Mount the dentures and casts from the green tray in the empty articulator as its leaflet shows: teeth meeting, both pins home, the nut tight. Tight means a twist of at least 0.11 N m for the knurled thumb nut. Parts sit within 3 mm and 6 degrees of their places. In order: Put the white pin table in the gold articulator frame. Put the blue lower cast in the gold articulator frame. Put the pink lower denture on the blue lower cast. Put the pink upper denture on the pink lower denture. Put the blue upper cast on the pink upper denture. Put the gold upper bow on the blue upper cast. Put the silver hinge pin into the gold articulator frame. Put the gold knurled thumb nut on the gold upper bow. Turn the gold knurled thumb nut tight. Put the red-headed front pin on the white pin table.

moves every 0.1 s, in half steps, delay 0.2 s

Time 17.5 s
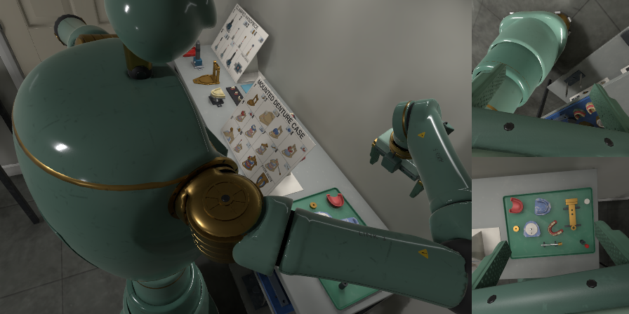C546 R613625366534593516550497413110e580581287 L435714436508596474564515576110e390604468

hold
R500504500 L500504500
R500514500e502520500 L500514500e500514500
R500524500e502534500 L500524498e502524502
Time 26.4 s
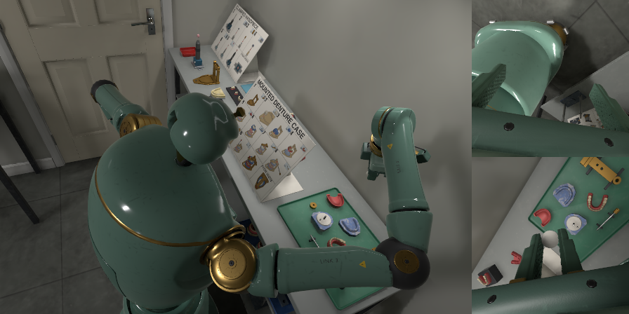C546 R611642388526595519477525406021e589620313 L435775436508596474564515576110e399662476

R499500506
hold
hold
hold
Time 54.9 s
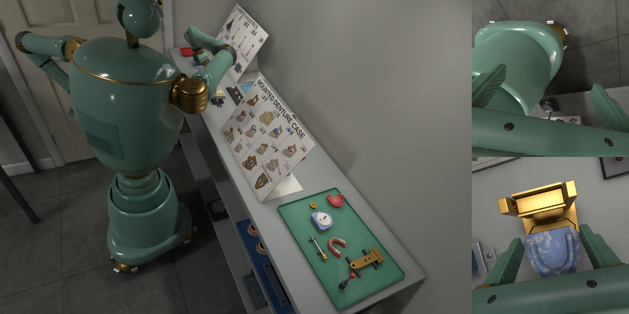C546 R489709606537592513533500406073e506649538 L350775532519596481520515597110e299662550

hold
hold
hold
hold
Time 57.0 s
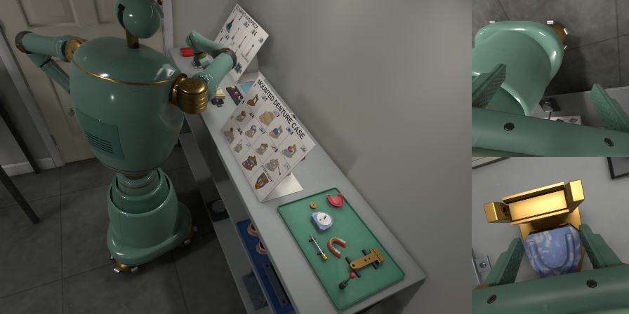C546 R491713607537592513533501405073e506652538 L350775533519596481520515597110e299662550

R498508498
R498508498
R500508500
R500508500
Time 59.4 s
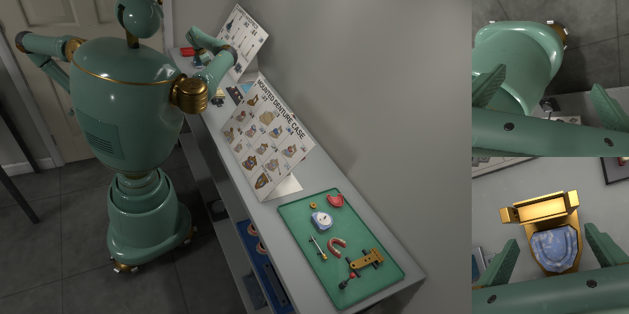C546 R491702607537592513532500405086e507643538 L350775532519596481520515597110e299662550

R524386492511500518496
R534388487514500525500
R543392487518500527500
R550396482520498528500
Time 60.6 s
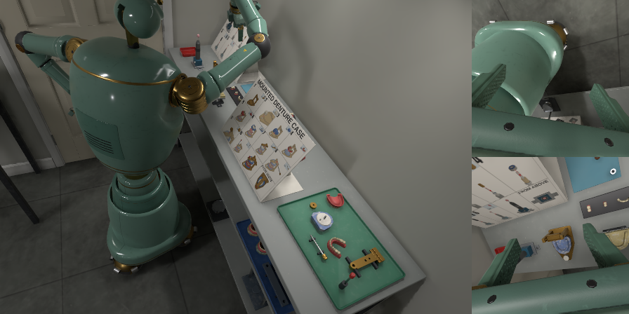C546 R526644591512594533526529408082e537620508 L350775532519596481520515597110e299662550

R546496477
R520498489
hold
hold
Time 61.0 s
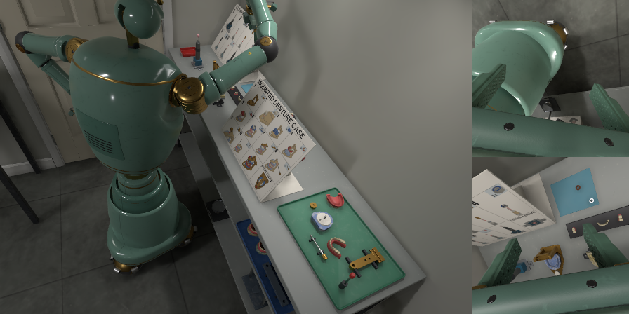C546 R540642584516594531524527407082e540619502 L350775532519596481520515597110e299662550

hold
B500500499
B498498494
B495494484
R503498496 B491489472
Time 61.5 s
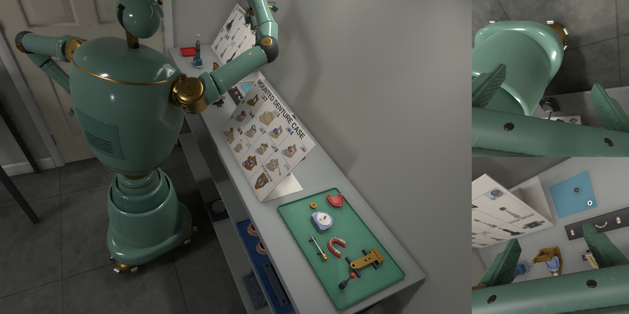C546 R540642584516594531524526407082e541619501 L350775533519596481521515597110e300662550

B487485461
B483482451
B480479441
B477476433
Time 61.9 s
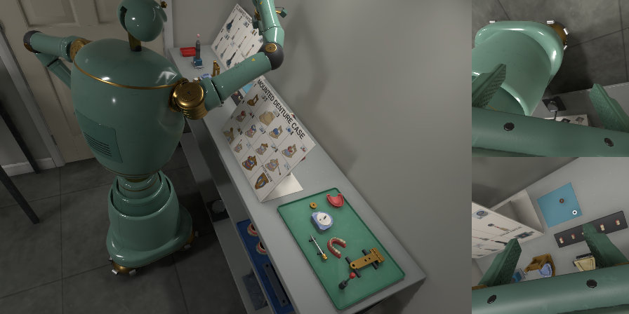C546 R551642569519594529517526405082e544619487 L357775532518596479528515595110e308662554

B475474428
B473473423
B472473422
B472472421
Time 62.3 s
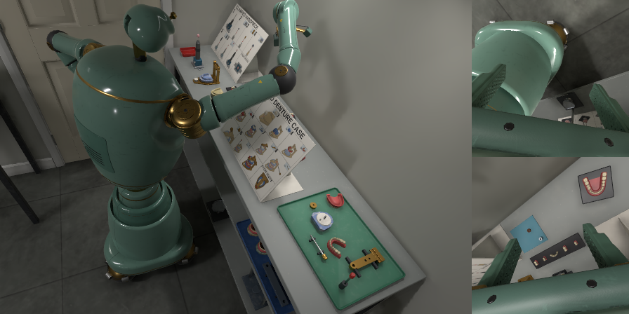C546 R574642522524594525495527404082e549619438 L377775528513596476548515586110e336662560

B473472422
B474473425
B476475431
B479478438
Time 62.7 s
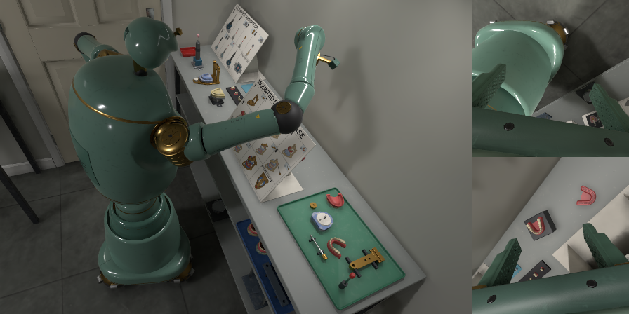C546 R586642468529594518473527407082e543619392 L396775519507596474567515573110e364662560

B482480446
B485484456
B489488467
B493492479
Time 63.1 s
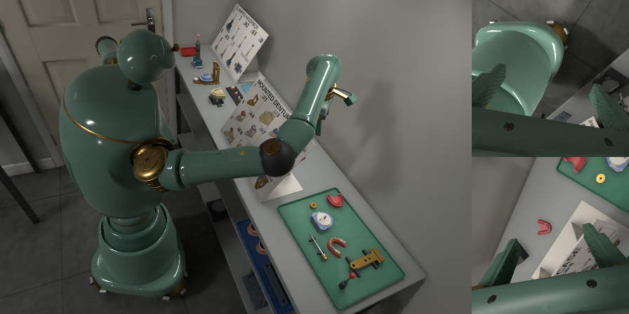C546 R586642426532594513458527413082e532619361 L408775510502596473578515560110e382662556

B497496490
hold
hold
hold
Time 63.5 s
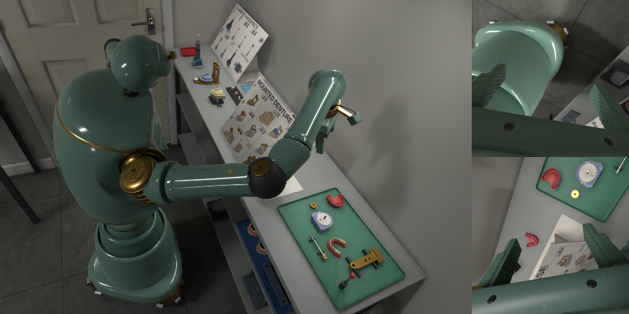C546 R585642413533594511453527416082e528619354 L412775507501596473582515556110e387662555

hold
hold
hold
R504512488
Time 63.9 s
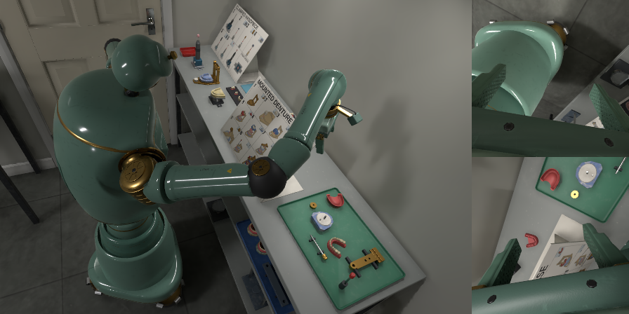C546 R585642413533594511453527416082e528619354 L412775507501596473582515556110e387662555

R513528472498502500500
R524552449496504501500
R533570432494504501500
R537582421494504497500
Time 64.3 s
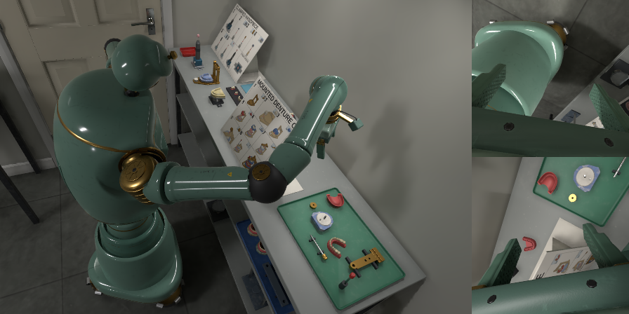C546 R588648408533594509452525416082e529622350 L412775507501596473582515556110e387662555

R540586417497504495500
R540586417499506496500
R540588417496506497500
R540590417492508501500
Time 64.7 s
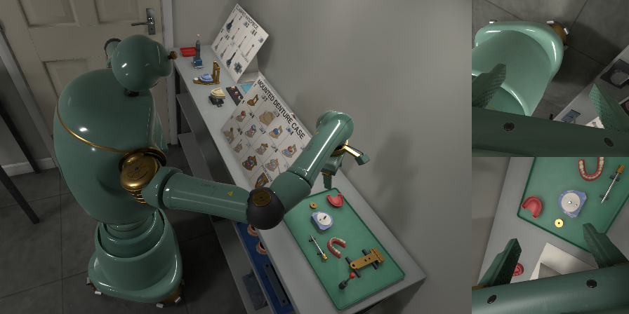C546 R596667391535593505449524417082e528633339 L412775507501596473582515556110e387662555

R538590417485508504500
R535592419477508506500
R533594422472510508500
R527592433477508506500
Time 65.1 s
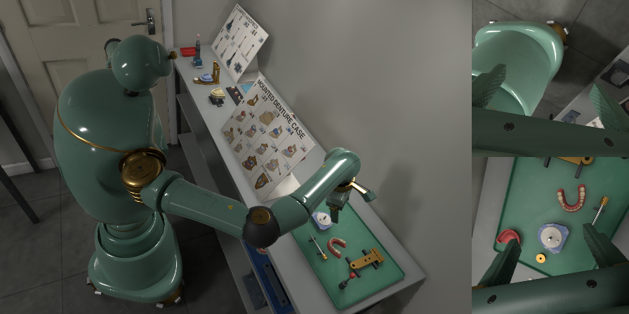C546 R605687373532594493444513418082e528641336 L412775507501596473582515556110e387662555

R520586449483506505500
R513568470489504502500
R506546489
R500522500
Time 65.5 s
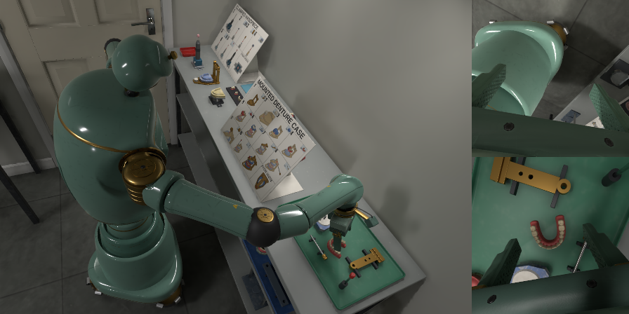C546 R609703362527594480440500420082e530647339 L412775507501596473582515556110e387662555

hold
hold
hold
R505506507
R510514514
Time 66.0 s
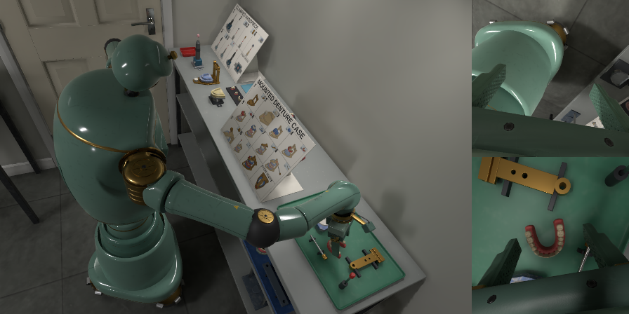C546 R609708361528594479439500420082e531650341 L412775507501596473582515556110e387662555

R508528513
R503534507
R500536500
R498530500
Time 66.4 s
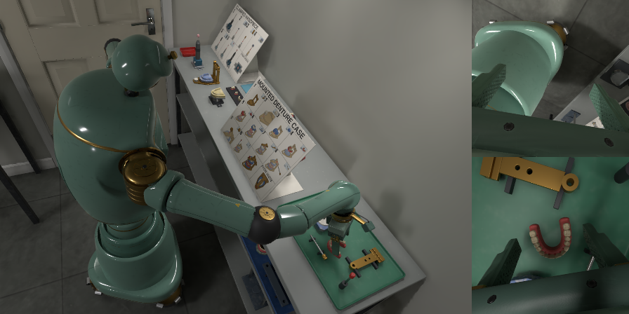C546 R611712363527594479439500421082e532653344 L412775507501596473582515556110e387662555

R498518502
hold
hold
R500498500500500500460
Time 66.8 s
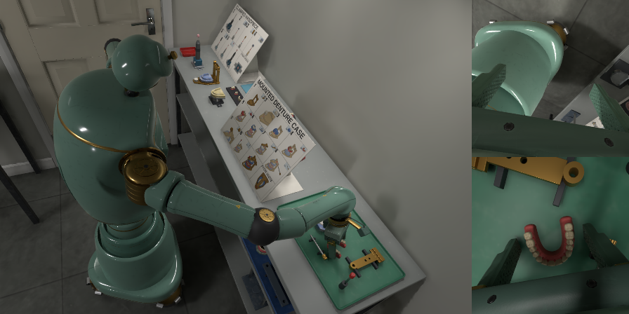C546 R611718363528594479439500421082e532655345 L412775507501596473582515556110e387662555

R500498500500500500460
R498498500502500500460
R498498498500500498490
R500500498500500498490
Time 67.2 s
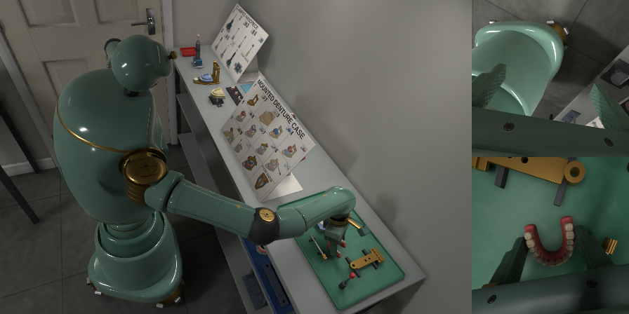C546 R611717364528594479439500421060e532655344 L412775507501596473582515556110e387662555

R500500500500500500490
hold
hold
hold
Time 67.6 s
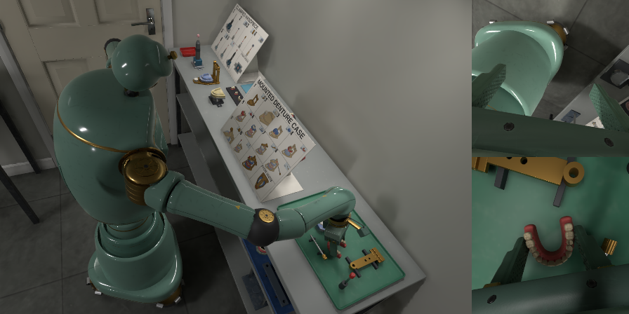C546 R611717363528594479439500421060e532655344 L412775507501596473582515556110e387662555

hold
R500484500
R500466500
R500442500
R498420502502498498500
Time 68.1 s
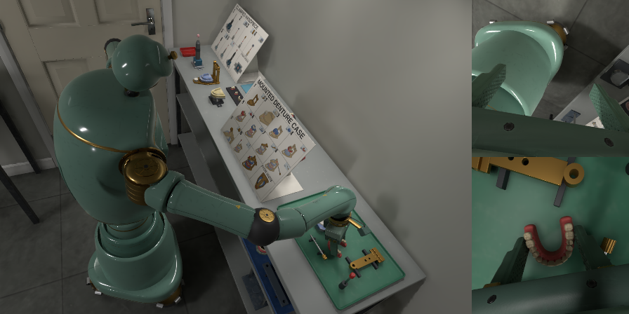C546 R611714363528594479439500421060e532654344 L412775507501596473582515556110e387662555

R497396506507496497500
R494384511511496496500
R493380521515494494500
R487380528517494493500
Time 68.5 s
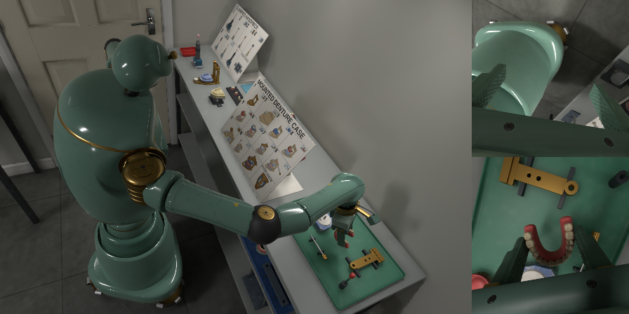C546 R610694365531594484441506419060e530644340 L412775507501596473582515556110e387662555

R482382536519494493500
R477386541517494495500
R472392550512494498500
R466400561508494499500
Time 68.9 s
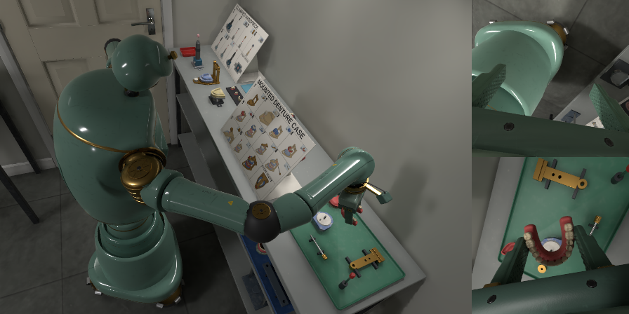C546 R607672371536593497445518418060e528637337 L412775507501596473582515556110e387662555

R460410573506494501500
R456424584504494503500
R452442596506496503500
R451456603508496503500
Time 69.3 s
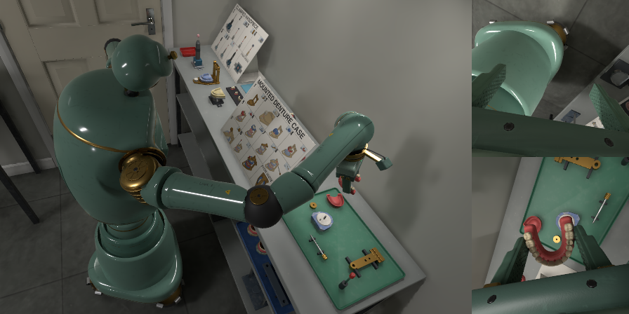C546 R599650388536593505450523417060e527625343 L412775507501596473582515556110e387662555

R451472603508494503500
R454482598506494503500
R466492573506496501500
R478496547504496501500
